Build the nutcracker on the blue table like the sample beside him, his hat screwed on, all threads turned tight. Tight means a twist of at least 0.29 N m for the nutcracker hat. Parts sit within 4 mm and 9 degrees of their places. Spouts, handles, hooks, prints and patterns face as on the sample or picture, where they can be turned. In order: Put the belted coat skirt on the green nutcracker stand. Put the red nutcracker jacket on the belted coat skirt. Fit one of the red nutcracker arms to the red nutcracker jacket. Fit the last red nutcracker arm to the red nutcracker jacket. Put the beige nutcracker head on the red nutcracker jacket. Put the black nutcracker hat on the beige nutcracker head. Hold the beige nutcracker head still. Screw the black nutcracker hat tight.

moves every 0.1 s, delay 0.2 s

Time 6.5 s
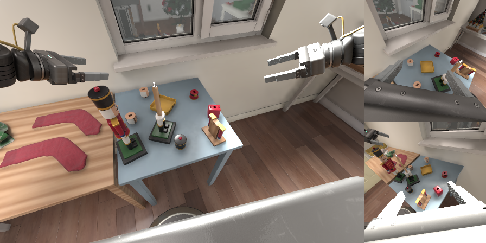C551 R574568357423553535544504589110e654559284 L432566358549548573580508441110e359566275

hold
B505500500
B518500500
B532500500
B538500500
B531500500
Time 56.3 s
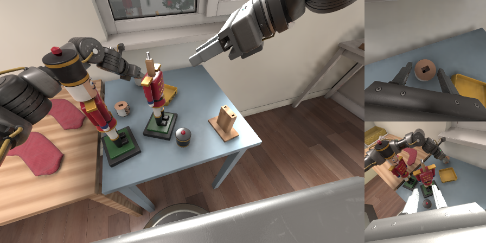C551 R511542328430564531540499592033e622500304 L447611412520573565595500470065e404561312

L501509503
hold
hold
L500500500500500499460
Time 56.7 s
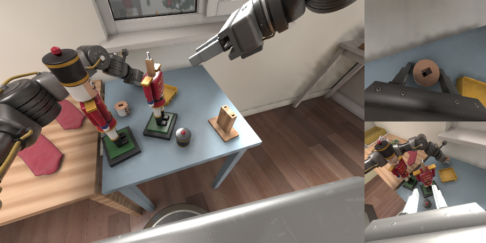C551 R511542328430564531540499592033e622500304 L448617414520573565595500470065e408565313

L500500500500500499460
L499500500500500500460
L499499500500500501460
L500499500500500500490
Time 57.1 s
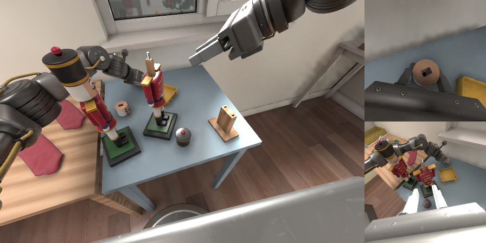C551 R511542328430564531540499592033e622500304 L448617414521573565595500470051e408565313

L501499500500500500490
L500500500500500500490
hold
hold
hold
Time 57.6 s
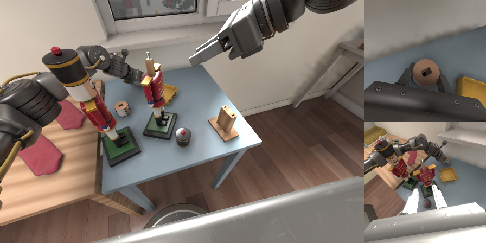C551 R511542328430564531540499592033e622500304 L448617414520573565595500470051e408565313

hold
L500490499
L500479499500501500500
L502465496500504500500
L504456492500506500500
L507450488500507500500
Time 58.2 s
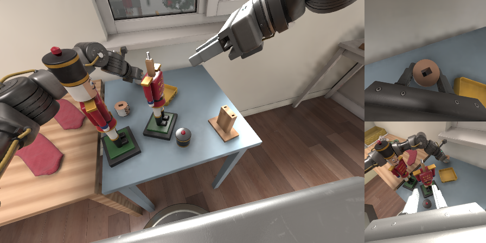C551 R511542328430564531540499592033e622500303 L448613414521573565595500470051e408562313

L509449484500507500500
L510449481500507500500
L511450479500507500500
L513452476499508500500
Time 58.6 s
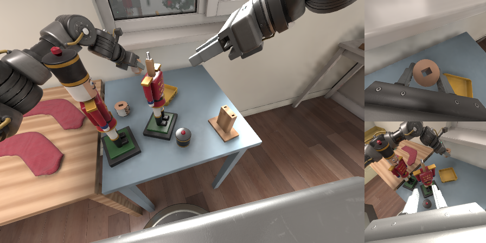C551 R511542328430564531540499592033e622500304 L451590409527573563592500460051e403548311

L514452473499508500500
L515454471500507500500
L516456470500507500500e494469490
L517459468499508500500e493461486
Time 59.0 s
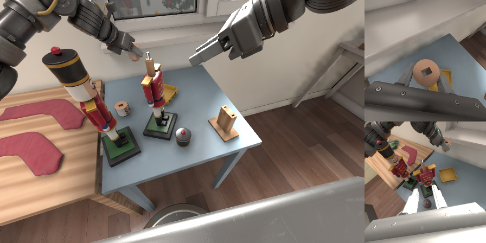C551 R511542328430564531540499592033e622500304 L456572400533573560587500451051e402539310

L517459465499508500500e492457482
L518462463500507500500e492459480
L520465461500507500500e494466482
L521469459499508500500e495470482
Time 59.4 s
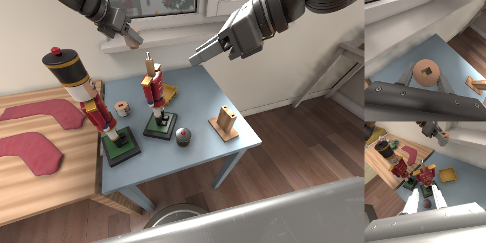C551 R511542328430564531540499592033e622500304 L463552384540573556581500441051e398520302

L522473457499508499500e496475484
L523478454499508499500
L523483453500507500500
L524491453500507500500
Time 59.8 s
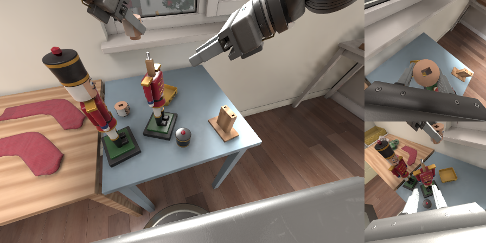C551 R511542328430564531540499592033e622500304 L471541369545573551575500434051e396511296

L523498455500507500500
L518502464499506500500
L512504476499504500500
L507503488
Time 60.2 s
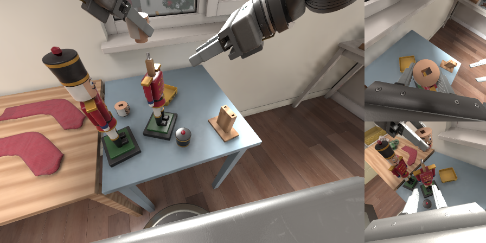C551 R511542328430564531540499592033e622500304 L481536349550573547568501427051e394507293

L502502496
hold
hold
L501506500
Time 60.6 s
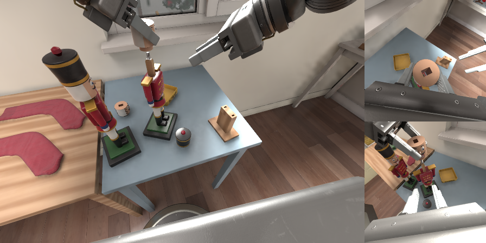C551 R511542328430564531540499592033e622500304 L484537343551573545566500425051e394507293

L501513501
L500516501
L499515501
L500514500
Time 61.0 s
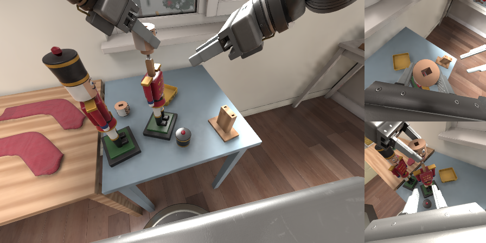C551 R511542328430564531540499592033e622500304 L484540343551573545566500425051e394509294

L500515500
L500521500
L500526500
L500523500
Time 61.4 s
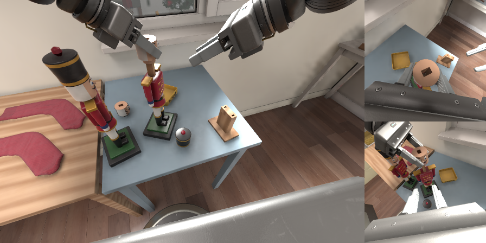C551 R511542328430564531540499592033e622500304 L484548343551573545566500425051e392514296

L500517500
L500509500
hold
hold
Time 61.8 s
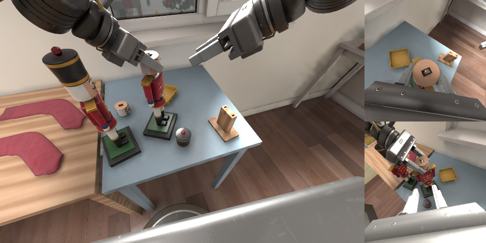C551 R511542328430564531540499592033e622500304 L484556343551573545566500425051e391519298

L500501500500500500517
hold
hold
hold
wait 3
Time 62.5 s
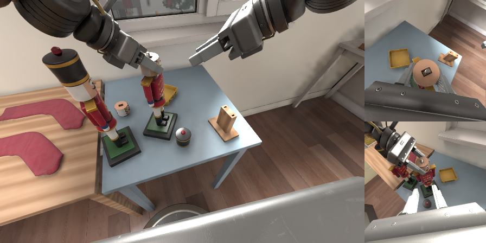C551 R511542328430564531540499592033e622500304 L484556343552573545566500425052e391519298

hold
R499504499499498498540 L497495498
R498511498498494496540 L492489494
R496519496497490493540 L488481490501501499500e487490486
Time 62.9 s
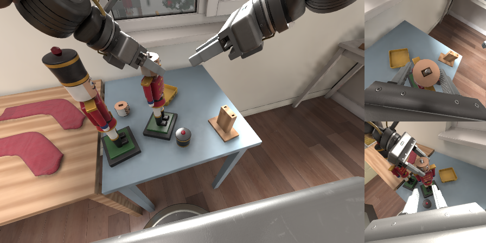C551 R511542328430564531540499592033e621500304 L484557343551573545566500425068e391519298

R495525495497487490532 L486474488502504497500e481492482
R495527494497485489500 L488470490504508495504
R495529494497485489500 L492470496505513493500
R496528496498485489500e480499514 L496470501506515491500
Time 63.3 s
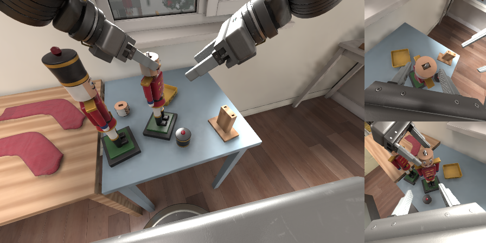C551 R509549326433572520528499596074e618501308 L480549339554572545564500423068e386516293

R497528496499485488500e477496513 L497470503506516489500
R497528495499485488500e475496514 L495472504506516489500
R497528495500485488500 L492477507505516489500
R497528497501485489500 L491490510504516488500
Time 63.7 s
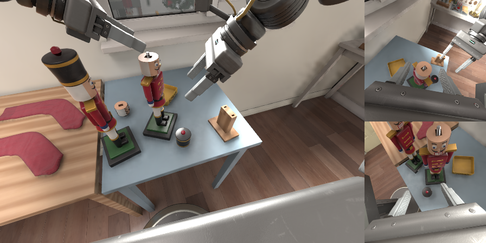C551 R507561324443582504506500600077e610501314 L477536339570561538547500412072e378521288

R498528497501485489500 L492507510504516488500
R498527497502486489500 L493520507503515488500
R497526497503486489500 L495524504502515488500
R497527497504485489500 L497525502501516488500
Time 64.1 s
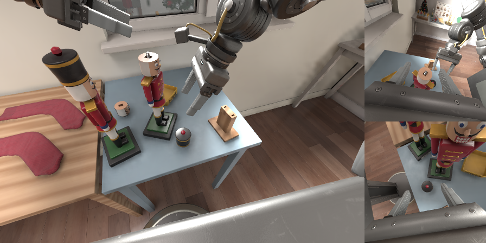C551 R506573323459591493483500599077e598500321 L474532342586545522525500403072e373531288

R498527498504485489500e462496507 L498525501501516488500
R499527498504485489500e461496506 L498526500500515488500
R498526498505485489500e461498505 L498526499499515488500
R498527499506485490500e461501505 L498524499499515488500
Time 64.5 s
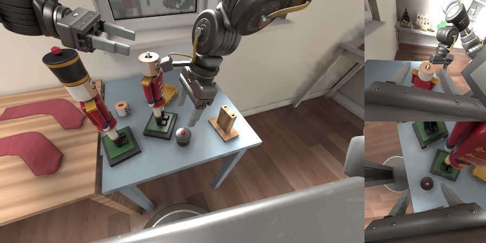C551 R505585321476597490462500593077e583499325 L472542344596529502502500400072e372547291

R499527500506486491500e461502503 L498520499499513490500
R499524500506487492500e464502502 L499514499499509494500
R500520500506488493500 L500506499
R500514500504492495500 L501501499500501499500
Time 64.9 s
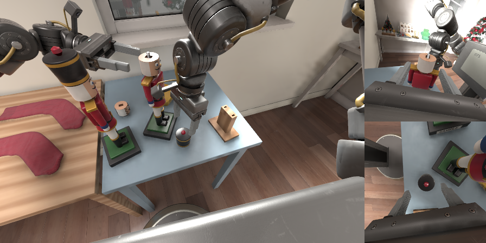C551 R505596321492600494443500582077e567499327 L471553343597513481481500402072e375558294

R500506499502496498500
hold
R501500500
hold
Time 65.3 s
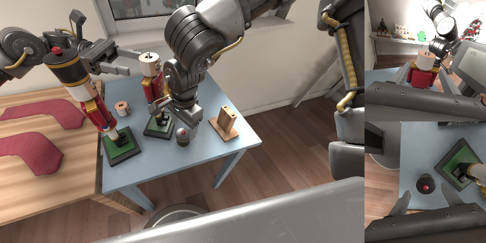C551 R504603321500600500433500574077e558500327 L471554343597510478478501403072e376559295

hold
R500508500500500500493
R500516501
R500525501
